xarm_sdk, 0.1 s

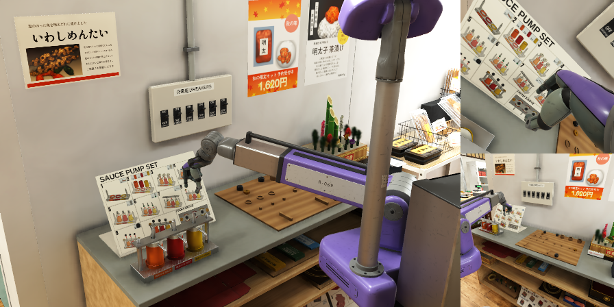R 623 447 198, 0 1 -100, 94 33 0, 29, tips 15 16 122, 15 83 123, 6 36 87, -8 32 78, -18 32 70. Base. Camera -859 899 925, 86 -35 -36, -38 -92 0
arm.set_servo_cartesian([623.0, 446.7, 198.0, -179.8, -0.4, 109.2])
arm.set_gripper_position(264)
arm.move_thumb(15.0, 15.7, 121.9)
arm.move_index(15.4, 82.7, 122.9)
arm.move_middle(6.4, 36.5, 87.2)
arm.move_ring(-8.3, 31.6, 78.2)
arm.move_little(-18.0, 32.3, 70.4)
base.move(0.0, 0.0, 0.0)

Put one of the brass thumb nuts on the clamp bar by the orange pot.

arm.set_servo_cartesian([650.5, 396.2, 189.9, -180.2, -0.1, 98.7])
arm.set_gripper_position(214)
arm.move_thumb(15.0, 18.7, 121.9)
arm.move_index(15.3, 76.6, 122.6)
arm.move_middle(6.4, 36.4, 87.1)
arm.move_ring(-8.2, 31.2, 77.0)
arm.move_little(-17.4, 32.8, 70.8)
base.move(0.0, -0.1, 0.0)
